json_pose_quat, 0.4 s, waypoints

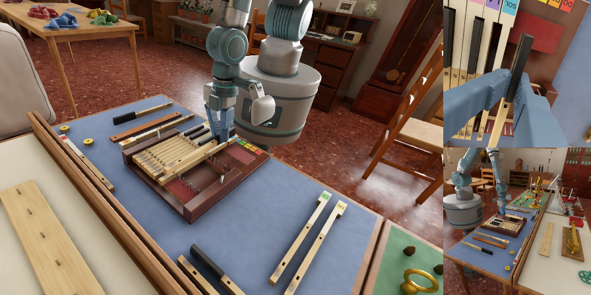R 408 -54 826, 3 8 -100, 31 94 9, 10. Base. Camera 920 119 1196, -76 -25 -60, -39 92 10
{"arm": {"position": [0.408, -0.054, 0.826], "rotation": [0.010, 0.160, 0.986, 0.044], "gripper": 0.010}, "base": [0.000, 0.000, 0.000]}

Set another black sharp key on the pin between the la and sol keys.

{"arm": {"position": [0.396, -0.093, 0.804], "rotation": [0.010, 0.160, 0.986, 0.043], "gripper": 0.000}}
